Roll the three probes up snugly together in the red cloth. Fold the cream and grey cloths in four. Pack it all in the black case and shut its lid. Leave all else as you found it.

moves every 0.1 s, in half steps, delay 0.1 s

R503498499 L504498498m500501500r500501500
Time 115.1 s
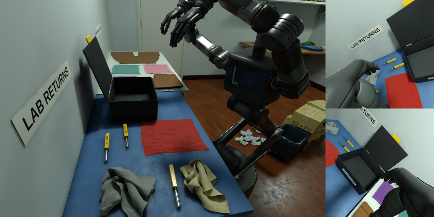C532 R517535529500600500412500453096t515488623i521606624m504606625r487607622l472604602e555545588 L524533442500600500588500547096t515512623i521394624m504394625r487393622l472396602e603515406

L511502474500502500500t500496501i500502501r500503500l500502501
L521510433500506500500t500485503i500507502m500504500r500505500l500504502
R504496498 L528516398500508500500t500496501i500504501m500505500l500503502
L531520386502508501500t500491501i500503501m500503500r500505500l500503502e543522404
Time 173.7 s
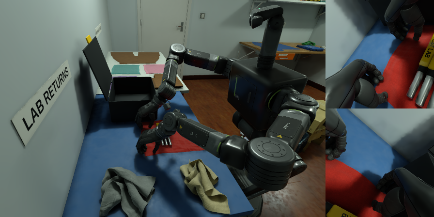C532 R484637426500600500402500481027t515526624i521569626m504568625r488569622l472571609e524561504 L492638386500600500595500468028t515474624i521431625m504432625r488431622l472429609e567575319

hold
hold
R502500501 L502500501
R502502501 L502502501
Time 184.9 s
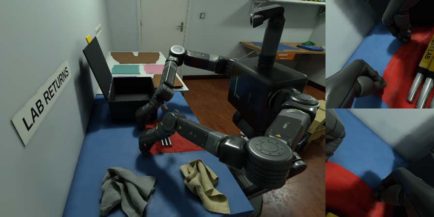C532 R481639425499600500402499481000t512561618i521545623m504541621r487547622l473549609e524563503 L491638386500600501595501468000t514450623i522448626m504454625r488453622l473451609e566576320

R485502498 L493500496
R489502498 L495500497
hold
R499502502 L498500499
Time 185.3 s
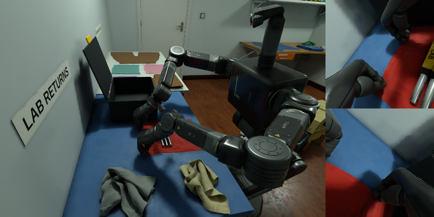C532 R478639424499600500402499481000t512561618i521545623m504541621r487547622l473549609e524564502 L490638386500600501595501468000t514450623i522448626m504454625r488453622l473451609e566576321

hold
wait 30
R503494502 L501494498
R507486504t507520487i498485493m501498499 L503488499t507465479i496524488m502510494
R510486503t506510493i499491495m500502500r500503500l499503500 L504488500t505475487i497516493m501505496r500497500l499497500
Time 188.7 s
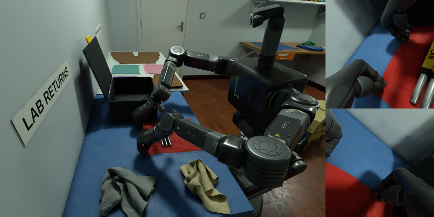C532 R478638425500600500402499481000t512561618i521546623m504541621r487547622l473549609e524564502 L490638386500600500595500468000t514450623i522448626m503453625r488453622l473451609e566576321

R511490504t503495502i499497499m499507503 Lt503491496i498510496m501502498r500498500l500498500
R511494504t501477506i499509501m499512503r500510500l499508500 L506496501t502510501i499498500m501492501r500492500l501494500
R510496503t501480506i500506501m499512505r500504500l500504500 L506496501t501506501i499503499m500497501r500499500l500498500
R511498502t501475507i500511500m498513504r500507500l500506500 L506498501t500511500i500498499m499492501r500495500l500495500
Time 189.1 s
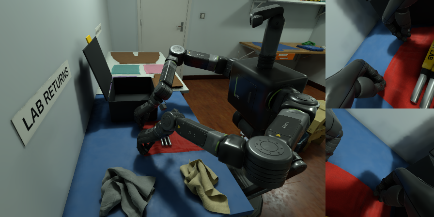C532 R480637425499600500402499482000t514558618i521548624m505541619r487554622l472555609e524563503 L490637386500600500595501468000t515453623i522445627m504451624r488448622l473447609e566575320

R511498502t500480508i501508502m498514506r500501500l501502500 L506498501t500506500i500500499m500496500r500499500l500498500
R511498502t500474507i502514503m498516505r500506500l500507500 L505498503t501508501i500491501m501492500r500493500l500494500
R511498502t499468507i503519504m497521506r500509500l501509500 L505498503t500511501i499489500m501489500r500489500l499489500
R511500502t499465507i503521504m497526506r500515500l501511500 L505498503t500515500i499486499m500486500r500484500l500486500
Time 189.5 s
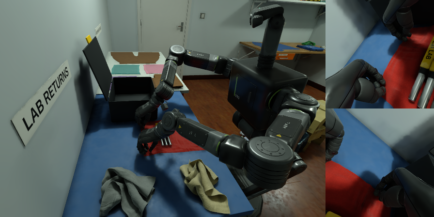C532 R481637425499600500402499482000t514558616i522548622m505542617r487559622l472561609e524563504 L491637386500600500595501468006t515463624i522441626m504443625r487443622l472442609e567575320

R510500503t498464508i504523506m496531508r501511500l500511500 L506500501t500516500i499486499m500485500r500489500l501488500
R510500503t497461508i504524506r500509500l500510500 Lr500490500l501489500
R510500503t496461508i505524507m497523508 L504500500i500495500l500493500
R510500503t498472505i502518503m498516504
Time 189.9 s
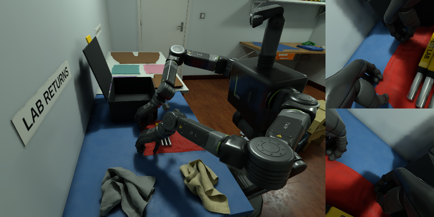C532 R483637426499600500402499481017t513534621i525566626m502567623r487574622l473575609e524563504 L492637386500600500595501468039t515480625i521426625m504427625r487428622l473425610e567575319

R510500503t500492501i499506500m499507501 L503500502
R510498503t502498501i498502499 L505500503498500499500
R508498502501500498500i497500500
R506498501i497500499
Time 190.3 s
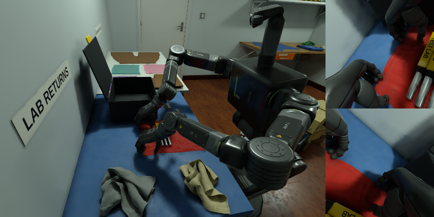C532 R485637426499600500402499481042t513518623i525575626m501576624r487575622l473576609e524563505 L492638386500600500595500468040t515481625i521426625m504426625r487425622l473423609e567576319

hold
Rt501501500
Rt501501501
Ri499500500
R502500501 L502500501
R502502501t501500500m501500501 L502502501
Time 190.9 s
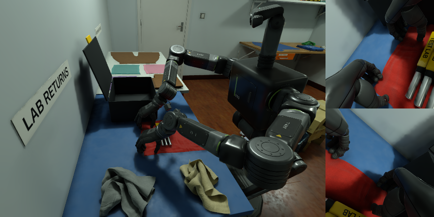C532 R485638426500600500402500481041t514519624i522575626m500576624r487575622l473576609e524563505 L492637386500600500595500468040t515481625i521426625m504426625r487425622l473423609e567576320

R502506501m501499501 L502504501
R502506501 L502506501
R502506501m502499500 L502506501
R502508501m502499500 L502508501
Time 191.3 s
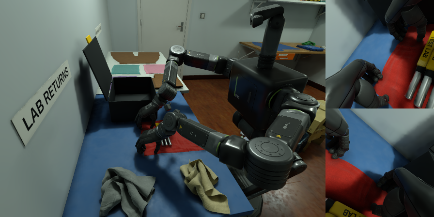C532 R485638426500600500402500481041t515519624i521574626m501576625r487575622l473576609e524563505 L492638386500600500595500468040t515481625i521426625m504426625r487425622l473423609e567576320

Rm502499500
Rm502498501
L503508499
hold
R503506502t501501500m501500500 L503506499t501499499
hold
Rm500501501
